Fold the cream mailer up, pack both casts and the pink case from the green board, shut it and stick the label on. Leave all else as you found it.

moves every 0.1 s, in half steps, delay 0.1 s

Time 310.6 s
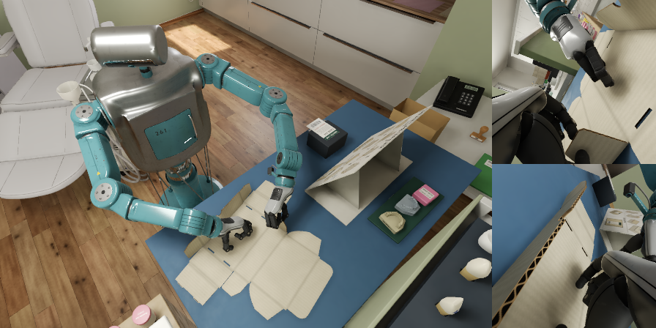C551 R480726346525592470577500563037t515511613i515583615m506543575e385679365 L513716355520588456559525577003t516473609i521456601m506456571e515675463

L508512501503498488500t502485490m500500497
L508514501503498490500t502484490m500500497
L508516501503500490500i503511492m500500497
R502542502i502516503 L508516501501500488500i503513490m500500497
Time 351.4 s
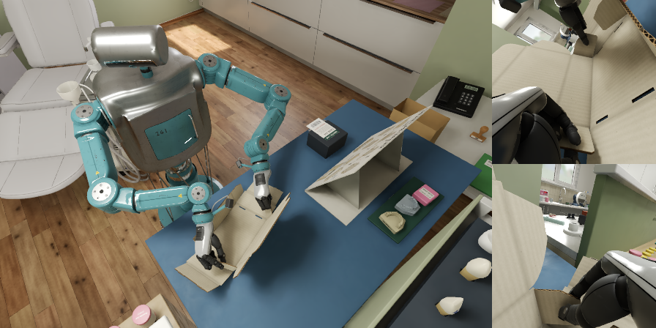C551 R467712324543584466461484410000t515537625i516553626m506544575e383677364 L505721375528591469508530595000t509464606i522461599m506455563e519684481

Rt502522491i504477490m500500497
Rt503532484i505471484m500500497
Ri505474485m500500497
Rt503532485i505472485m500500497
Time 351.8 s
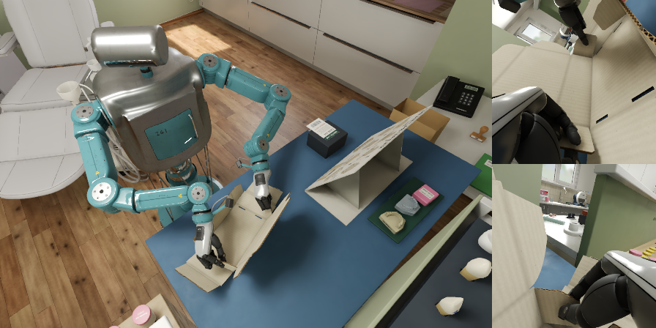C551 R467712324543584466461484409000t516539624i517550625m506544572e383677364 L505721375528591469508530595000t509464606i522461599m506455563e519684481

Rt503530486m500500497
Rm500500497
R498500500
Ri506471484m500500497
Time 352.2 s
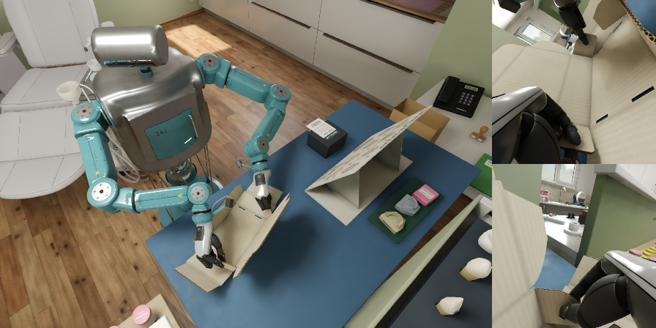C551 R467712324543584466461484409000t515539624i517550625m506544568e383677364 L505721375528591469508530595000t509464606i522461599m506455563e519684481

hold
R500500498m500500497
R500500500500502500500 Lt508491495i500499503
R502502504504508498500m500501497 Lt507497502i498492509m500501503
R503504508507516495500 Lt507513514i494470523m500501504
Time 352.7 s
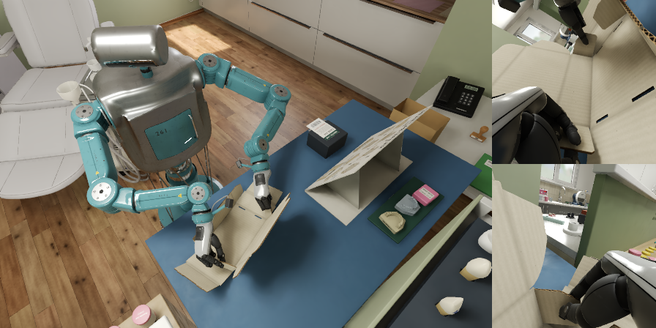C551 R467712324543584466458485410000t515539624i517550625m506544564e384677364 L505721375528591469508530595000t509464607i522461600m506455564e519684481

R505504509509518495500e523496509 Lt505526517i493457525m500501506
R507504509509518495500 Lt507531514i494454521m500501508
R507504509509520495500 Lt507526506i498458505
R507504511509520493500 Lt503512501i500484500m500500505
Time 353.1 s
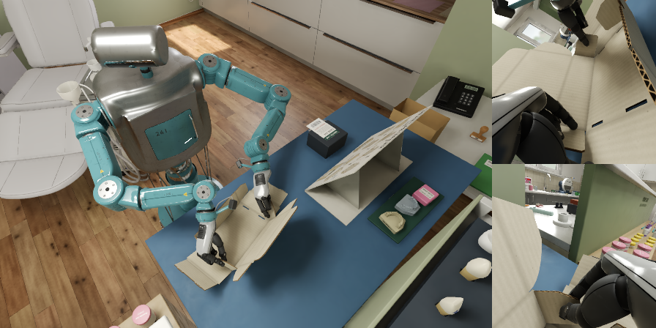C551 R468713326542585467446494416000t515539624i517550625m506545563e389677367 L505720374528591469508530595042t513491624i515412626m506457572e519684481

R508506513509520493500 Lt503509500i500497499
R509506511509518493500 Lt502507499m500500501
Rt505531485i506472485 Lt503507500
R502502504502504500500 L500504502
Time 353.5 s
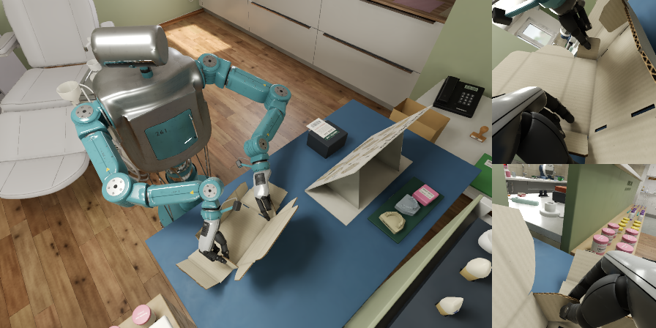C551 R469714328541585467436501423000t514539624i517550625m506545563e393678370 L505720374529591469508530595049t514497624i515408625m506457574e519684481

L501488508
R502500500500500500500 L502468516e512476513
L503444522t501501500
L497434525498498502500t499497500
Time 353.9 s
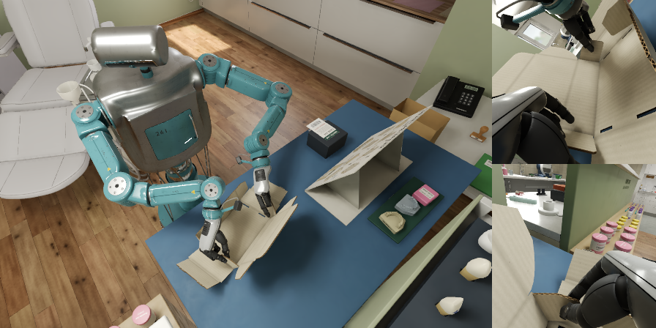C551 R469714328541585467436501423000t514539624i517550625m506545563e394677370 L505714377529591469508530595054t517501625i515409625m506457574e521680483

L493442523495490511500t499496500
R498502500 L488460520494482521500
R496504502 L488478516489474529500
R494506503502502500500 L485488512486470536500
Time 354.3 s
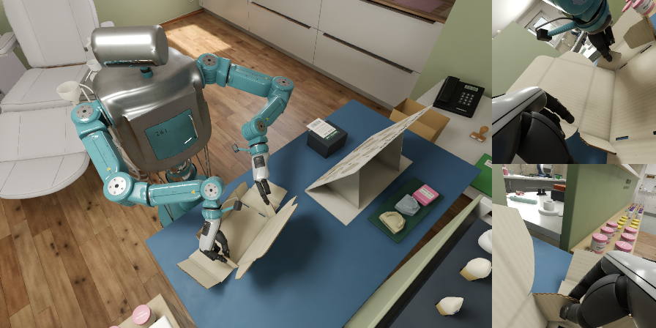C551 R469714328541585467436501423000t514539624i517550625m506545563e394678370 L503705382520592467492535593050t516497625i515409625m506457574e523679486

R493508505 L483494512486468538500
R493508505 L481496510486466538500
R495510505500502500500 L481496510486466538500
R495510507 L483496510486468538500e493522505
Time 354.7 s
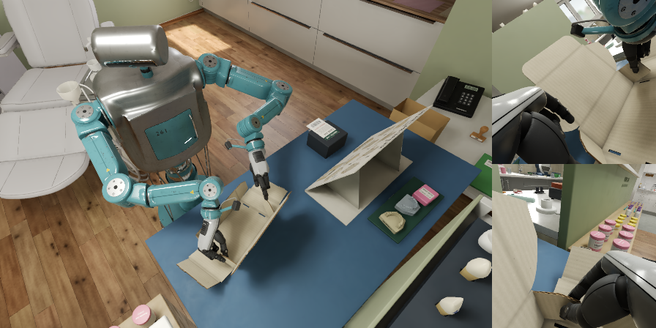C551 R468715329541585467435502424000t514539624i517550625m506545563e393679369 L498703384503592460460538584050t516497625i515409625m506457574e521685487

R495512507502502500500 L483496512486468538500
R495514505 L483496512486466538500
L481498512486466538500
L481498510486466538500
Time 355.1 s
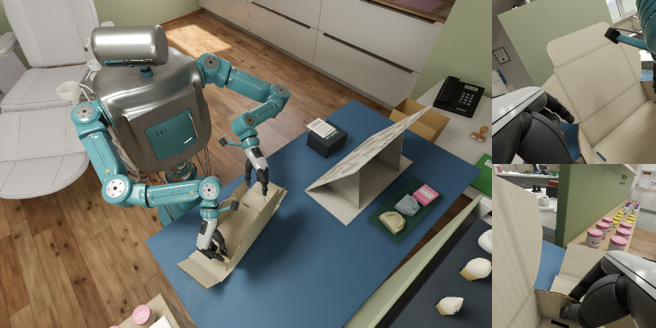C551 R467716330541585467434503425000t515539624i517550625m506545563e392680369 L494702386489586450432530567050t516497625i515409625m506457574e518691488

L481498510486466538500
L481496510486466538500
L481498512486468538500e481530492
L483498512486470536500e481528492
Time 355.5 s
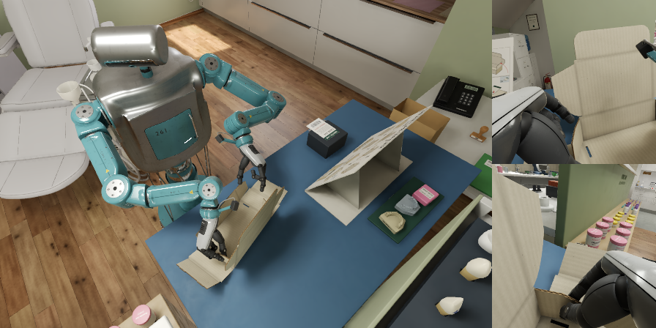C551 R467716330541585467434503425000t515539624i517550625m506545563e392680369 L490701388480575438412514545050t516497625i515409625m506457574e514698486

L489500507491480523500e487518493
L494500501
hold
hold
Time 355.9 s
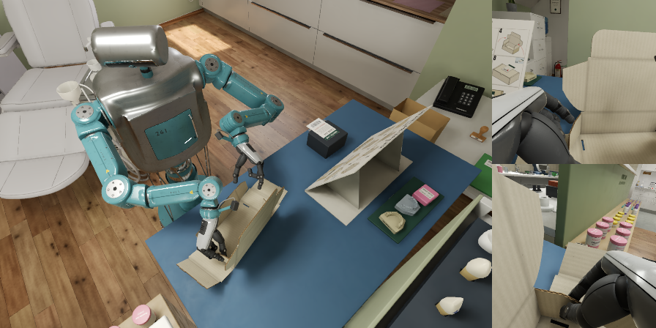C551 R467716330541585467434503425000t515539624i517550625m506545563e392680369 L488701389478571433407506537050t516497625i515409625m506457574e513700485

Rt506531485i506473486
R500510500
R500512500
R500514500
hold
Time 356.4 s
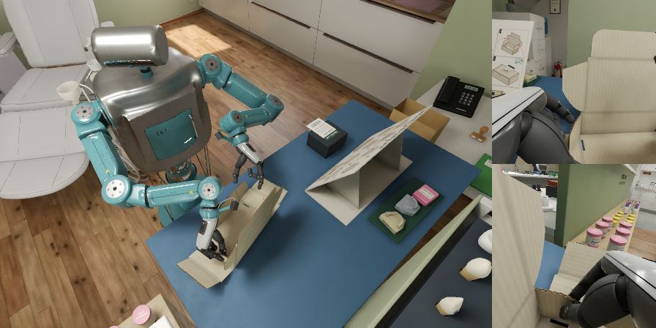C551 R466717330541585466434503425000t515539624i517550625m506545563e391680369 L488700389478571433407506537050t516497625i515409625m506457574e513700485

R502514500
hold
hold
hold
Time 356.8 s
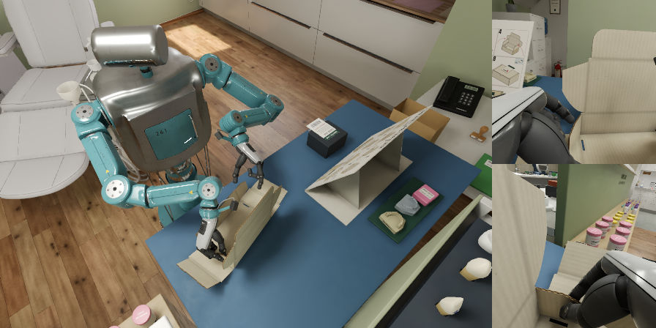C551 R466717331541585466434502425000t515539624i517550625m506545563e391680369 L488700389478571433407507537050t516497625i515409625m506457574e513700485

R504514498 Lt500509500i506500502m499502503
Lt501515498m499497508
R502514500 Lt502519496i505499501m499497508
R502514500 Lt501519494i502495500m500496509
Lt500516494m500495508
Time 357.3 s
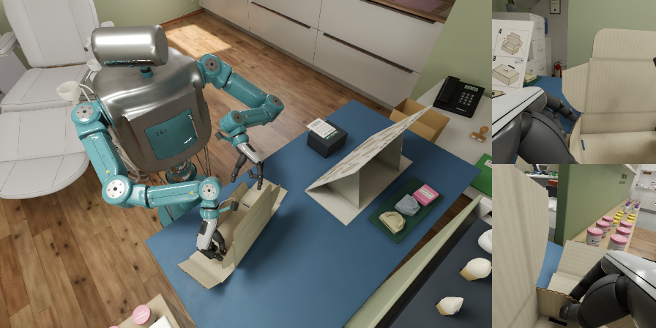C551 R466718331541585466434503425000t515539624i517550625m506545563e391681369 L488700389478571433407506537067t517513622i521408627m505455582e513700485

R502514500 Lt499512495i500495500m500495508
Li500495499m500494508
R502516498 Li500493498m500494508
Li500494498m500493508
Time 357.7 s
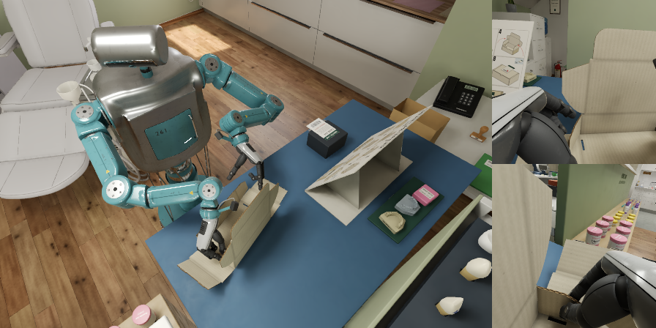C551 R466718331541585466434502425000t515539624i517550625m506545563e391681369 L488700389478571433407507537084t517523619i521401626m505449593e513700485

Lm501492508
R502514498 Lm499492507
R502516498 Li500497499m499491507
Lm499490506
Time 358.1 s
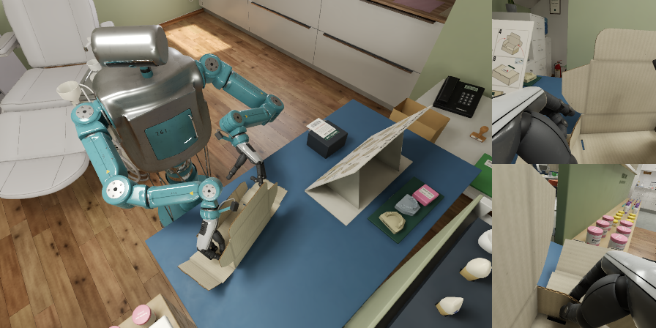C551 R466718330541585466434502425000t515539624i517550625m506545563e391681369 L488700389478571433407507537092t516525618i521397625m505439602e513700485

Lm500490506
Lm500489505
L504502496m500489505
R502518498t507532484 Lm500489504
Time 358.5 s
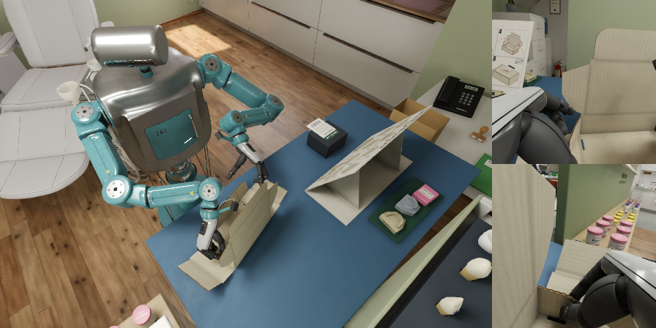C551 R466718330542584466434502425000t515539624i517550625m506545563e391681369 L488700389478571433407507537096t516526617i521395624m505426610e513700485

Lm500492504
Lm500494503
R502516498502500502500 Lm500495503
L502504496m500496503
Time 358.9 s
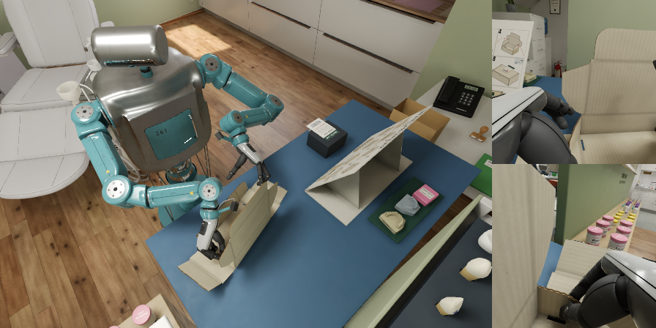C551 R466718331542584466434502425000t515539624i517550625m506545563e391681369 L488700389478571433407507537096t516526617i521395624m505416615e513700485

R502518498 L505508491m500496503
L507510489500502500500m500496503
L507512489m500496503
L509512489500502500500m500496503
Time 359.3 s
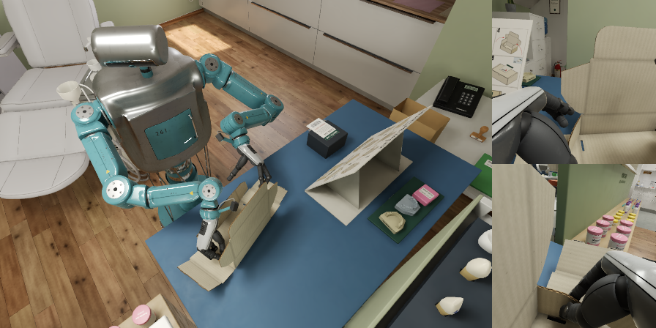C551 R466718331542584466434503425000t515539624i517550625m506545563e391681369 L489702388478571433408507538096t516526617i521395624m504411619e513700485

L509512489502504500500m500496502
L507512489m500496502
L507512489500502500500m500495502
L507514487m500496502
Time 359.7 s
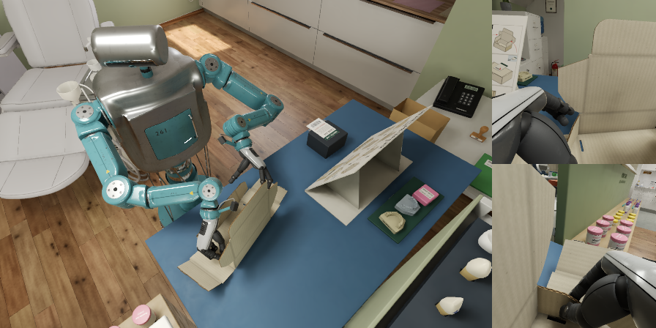C551 R466718331542584466434503425000t515539624i517550625m506545563e391681369 L490704386476571434408507540096t516526617i521395624m504405622e512701486

L509512489500502500500m500495502
L507510491m500495501
Lm500495501
Lm500495501
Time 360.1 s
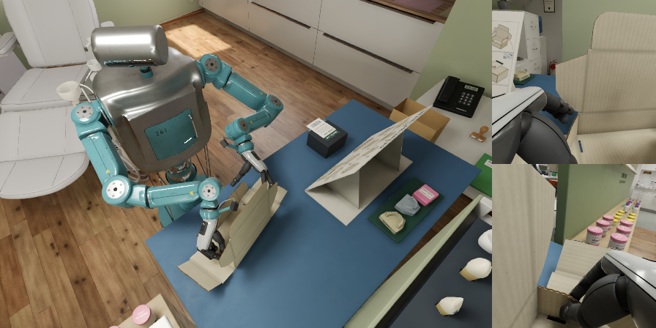C551 R466718331542584466434503425000t515539624i517550625m506545563e391681369 L491706384476571434409507541096t516526617i521395624m504399624e512701486

Lm500496501
Lm500497501
Lt501504497
hold
hold
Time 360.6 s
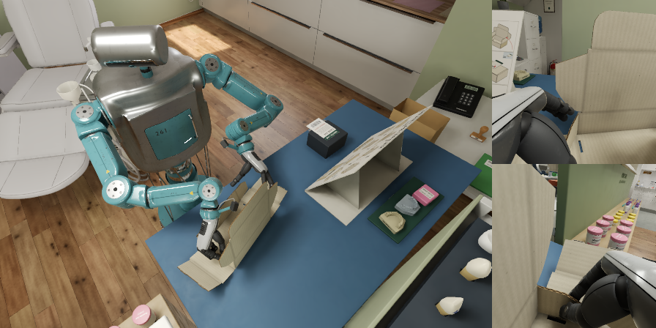C551 R466718331542584466434503425000t515539624i517550625m506545563e391681369 L491706384476571434409507541096t517530615i521395624m504394625e512701486

Ri505474487
hold
Lt500501500
hold
hold
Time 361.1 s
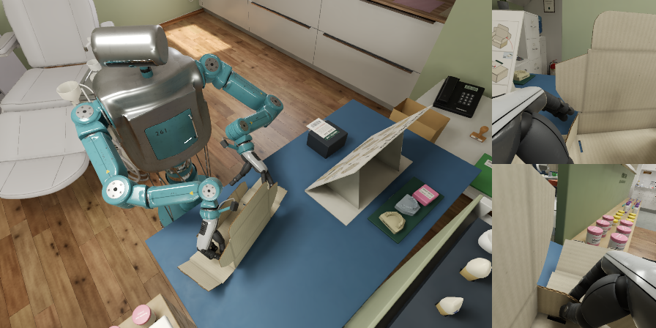C551 R466718331542584466434503425000t515539624i517550625m506545563e391681369 L491706384476571434409507541096t517530615i521395624m504394625e512701486

hold
hold
L501518494498502496500
L501532494495502493500
L499536494495500495500
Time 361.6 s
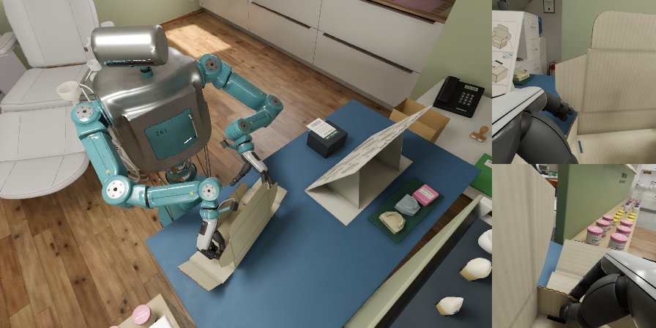C551 R466718331542584466434503425000t515539624i517550625m506545563e391681369 L491708384476571433409509541096t517530615i521395624m504394625e511703488

L497528494
L491518491
L486508488
L484502484
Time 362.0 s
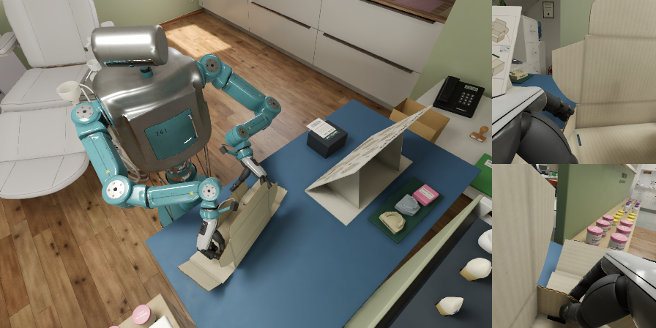C551 R466718331542584466434503425000t515539624i517550625m506545563e391681369 L490713382478570432409511541096t517530615i521395624m504394625e509705487

L486500484
L486502484e494500481
L488502481e494498481
L487502479e491500479
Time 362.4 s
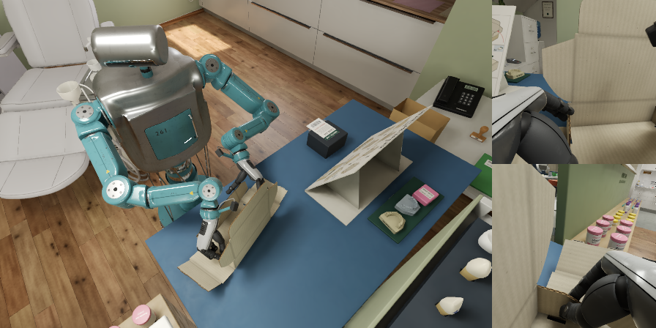C551 R466718331542584466434503425000t515539624i517550625m506545563e391681370 L487713380478570432409511541096t517530615i521395624m504393625e508706483

L489502479
L494502487m500501500
hold
hold
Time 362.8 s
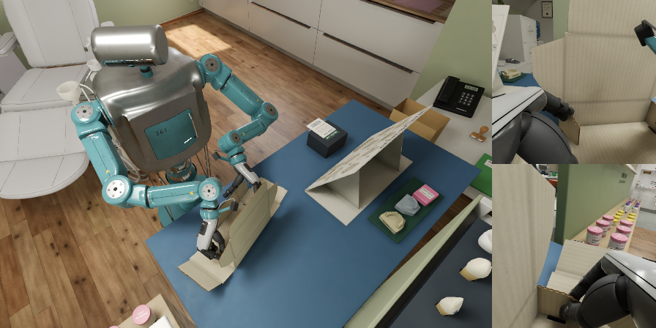C551 R466718331542584466434503425000t515539624i517550625m506545563e391681370 L485713377478570432409511541096t517530615i521395624m504394625e506706480

Lm501501500
hold
L502506496504500498500
L502510496507500495500m501500500
L500514496509500493500m501499500
